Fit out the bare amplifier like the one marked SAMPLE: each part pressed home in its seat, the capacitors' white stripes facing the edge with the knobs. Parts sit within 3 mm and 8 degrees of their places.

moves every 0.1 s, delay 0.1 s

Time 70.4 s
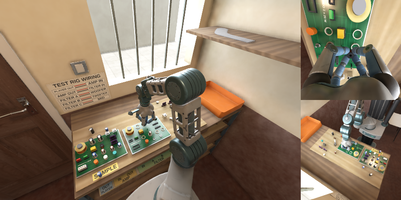C542 R492661374500600502521499598016t500482657i517500657m500517657r482500657e527556323

R503501491i482500490r516500491
hold
R500500500
hold
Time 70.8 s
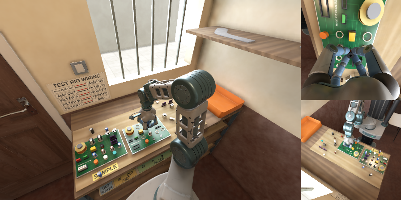C542 R493661369500600501522499598016t500482656i516500657m500516657r482500656e529555321

R500500500
R500505500
R500509500501500501500
R500509500
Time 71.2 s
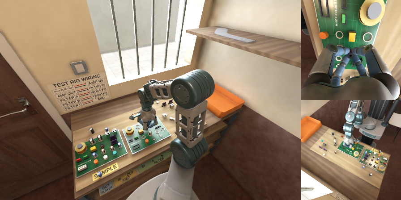C542 R493663370499600501522499598016t500482656i516500657m500516657r482500656e528556322

R500507500e501503504
R499507501
R500507500
R500508500
